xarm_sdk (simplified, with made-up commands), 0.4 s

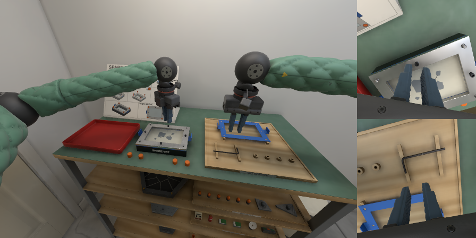R 512 -271 102, 0 0 -100, 29 96 0, 20. L 648 -29 80, 0 0 -100, -80 -60 0, 16. Base. Camera 150 -14 378, 85 -11 -51, -13 -99 0
right.set_servo_cartesian([512.2, -270.6, 102.5, -180.0, 0.0, 163.0])
right.set_gripper_position(152)
left.set_servo_cartesian([648.4, -28.8, 79.9, -179.9, 0.1, -53.0])
left.set_gripper_position(121)
base.move(0.0, 0.0, 0.0)

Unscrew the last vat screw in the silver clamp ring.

right.set_servo_cartesian([512.2, -270.7, 102.5, -180.0, 0.0, 163.0])
left.set_servo_cartesian([648.6, -28.6, 57.4, -179.9, 0.1, -53.0])
base.move(-0.1, 0.0, 0.0)
